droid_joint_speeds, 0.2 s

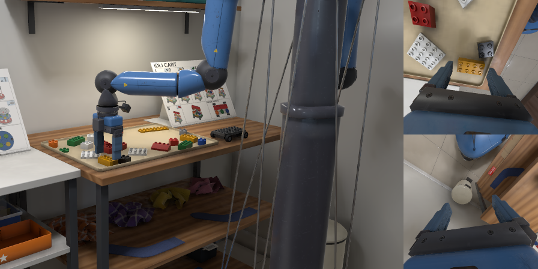R joints 20 -14 122 0 -108 0, 325 -304 145, 0 0 -100, 34 94 0, 94. L joints 71 -3 92 0 -90 46, 190 533 43, 0 0 -100, -89 -45 0, 80. Torso joints 845. Base. Camera -1282 786 487, 90 -35 -25, -35 -94 4

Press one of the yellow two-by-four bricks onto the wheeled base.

[0.00, 0.00, 0.00, 0.00, 0.00, 0.00, 0.00, -0.01, 0.02, -0.18, 0.00, 0.16, 0.01, 0.15, 0.000, 0.000, 0.000, 0.00]
